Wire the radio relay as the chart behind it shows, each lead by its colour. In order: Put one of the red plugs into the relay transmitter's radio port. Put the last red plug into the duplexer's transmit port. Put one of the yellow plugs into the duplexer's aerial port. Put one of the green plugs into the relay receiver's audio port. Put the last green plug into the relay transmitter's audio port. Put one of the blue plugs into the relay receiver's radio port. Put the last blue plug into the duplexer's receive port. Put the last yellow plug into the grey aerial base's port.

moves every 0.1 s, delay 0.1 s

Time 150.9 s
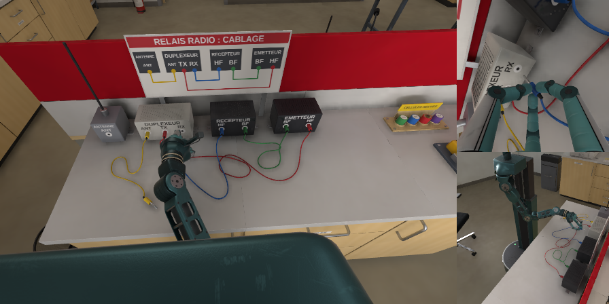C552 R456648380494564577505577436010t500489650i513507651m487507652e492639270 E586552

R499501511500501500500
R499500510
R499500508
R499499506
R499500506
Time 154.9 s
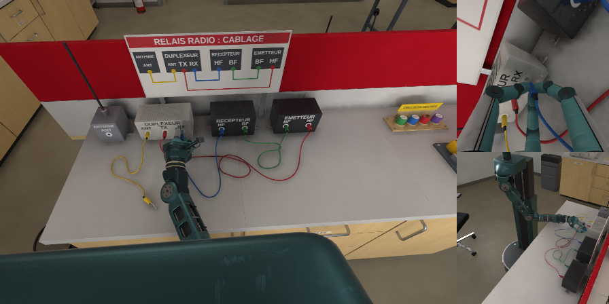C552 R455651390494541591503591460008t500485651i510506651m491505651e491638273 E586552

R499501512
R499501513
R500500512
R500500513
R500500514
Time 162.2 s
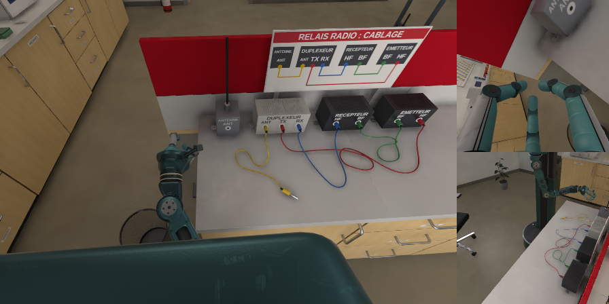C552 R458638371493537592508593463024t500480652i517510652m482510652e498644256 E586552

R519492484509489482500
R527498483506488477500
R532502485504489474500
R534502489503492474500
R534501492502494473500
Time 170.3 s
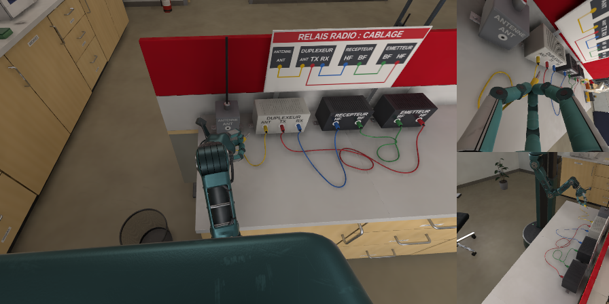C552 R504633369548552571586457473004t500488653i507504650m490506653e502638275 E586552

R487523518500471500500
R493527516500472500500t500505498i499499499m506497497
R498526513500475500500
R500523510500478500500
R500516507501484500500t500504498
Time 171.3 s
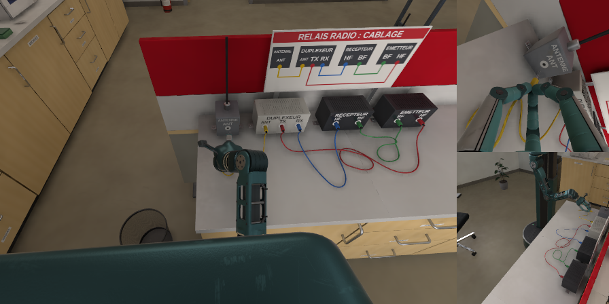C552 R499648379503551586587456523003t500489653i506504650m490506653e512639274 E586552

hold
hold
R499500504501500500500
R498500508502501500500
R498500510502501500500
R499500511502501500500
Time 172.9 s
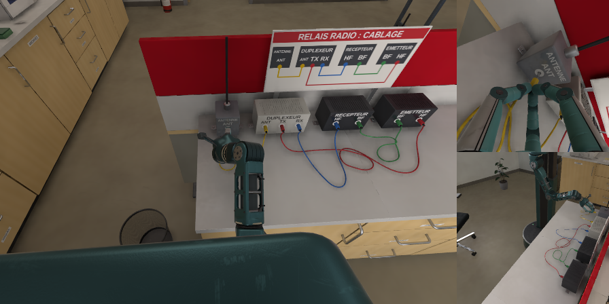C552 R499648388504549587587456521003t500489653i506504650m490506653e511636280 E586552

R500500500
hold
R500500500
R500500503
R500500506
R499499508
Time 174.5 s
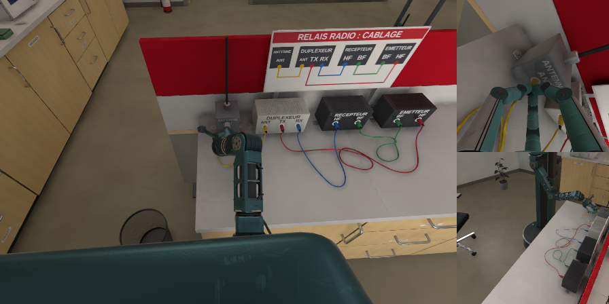C552 R498648395504550587587456521002t500490652i506503650m490506653e511632287 E586552

R500500503
R500500498
R500499498t500501499i502501500m504498497
R500498499t500495500i507504502m498501499
R500496499t500491501i511506503m493504500
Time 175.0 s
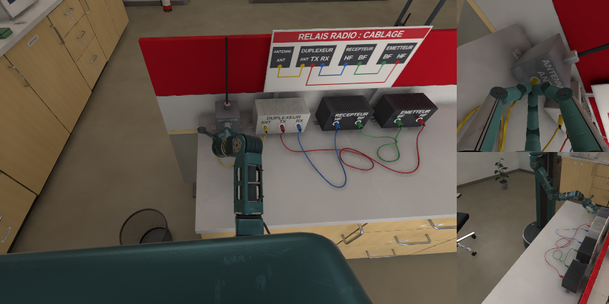C552 R498648393504549587587456521005t500488652i507504650m490506652e511633284 E586552

R500495499t500496500i506503502m497502500
R500494497t500494500i507504501m494504500
R500493495499499500500t500497500m496502500
R501491490497497500500
R502490487496495500500
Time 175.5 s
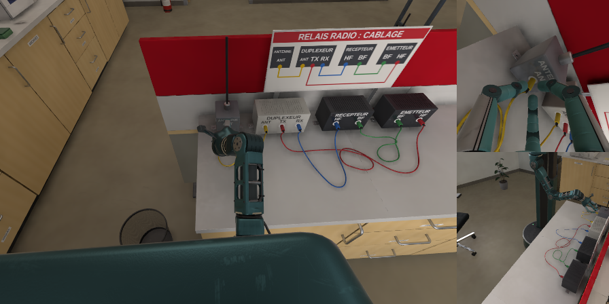C552 R498644391502551586587456523023t500480652i517510652m483510652e511633284 E586552

R502491484495495500500
R501493485495495501500
R501495488496496501500
R501497492497497500500
hold
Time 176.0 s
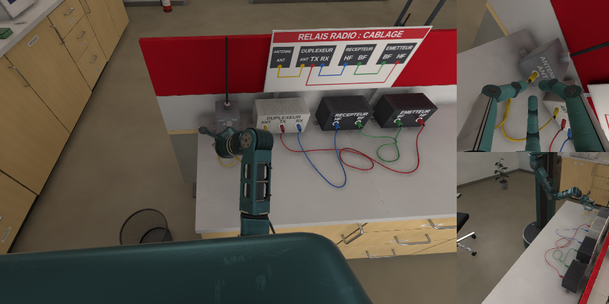C552 R499641384495557582585459533024t500480652i518510652m482510652e513633285 E586552

hold
hold
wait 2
R500497496t500494500i505503500m495503500
R501494491t500489500i509505500m491505500
R501490484
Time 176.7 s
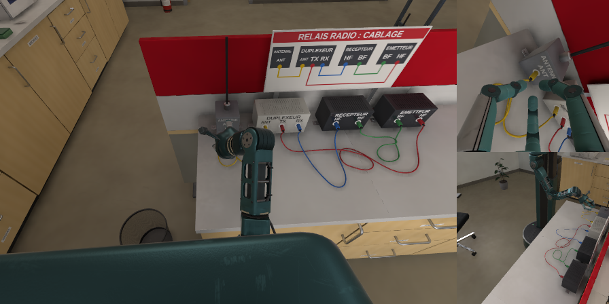C552 R499640382495557582585459534032t500475652i521512652m479512652e513633284 E586552

R501486479
R502485476
R502485476
R502486479
R501488482
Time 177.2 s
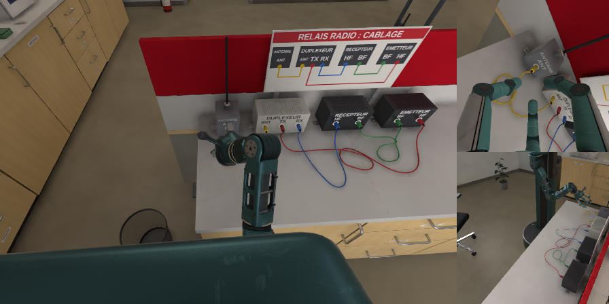C552 R500632371495557582585459534045t500469652i526515652m474515652e514636280 E586552

R501492487
R501495492
hold
R500499499
hold
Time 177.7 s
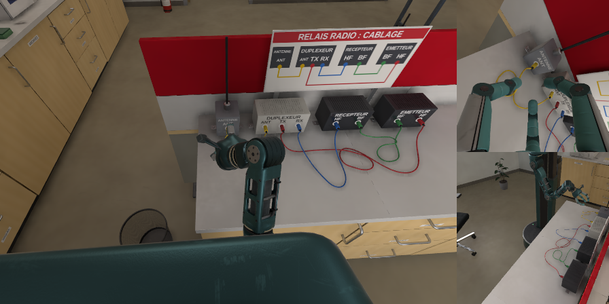C552 R500630366495557582585459534045t500469652i526515652m474515652e514637279 E586552

hold
hold
hold
hold
hold
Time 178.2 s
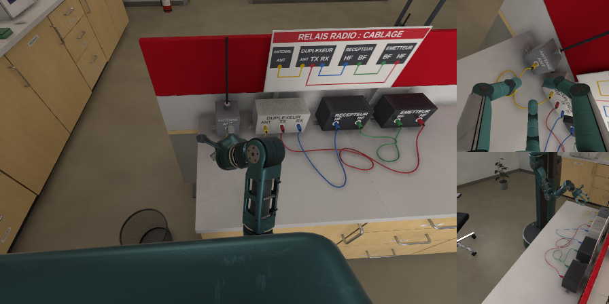C552 R500630366495557582585459534045t500469652i526515652m474515652e514637279 E586552

hold
hold
hold
hold
hold
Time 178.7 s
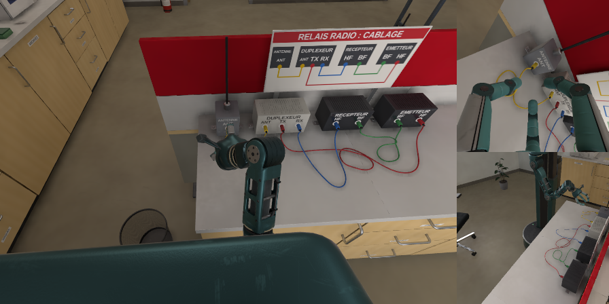C552 R500630366495557582585459534045t500469652i526515652m474515652e514637279 E586552

done
